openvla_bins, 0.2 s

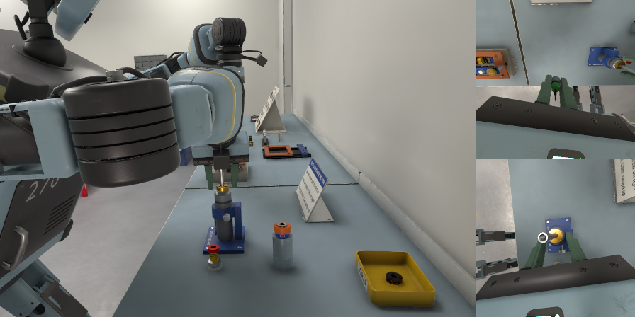R -35 52 765, 1 76 65, 100 -6 6, 40. L -16 -129 961, 4 97 24, -28 24 -93, 16. Base. Camera 386, -4 -97 -25

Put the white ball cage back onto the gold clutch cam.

127 124 105 128 128 128 94 128 128 128 128 128 128 0 128 128 128
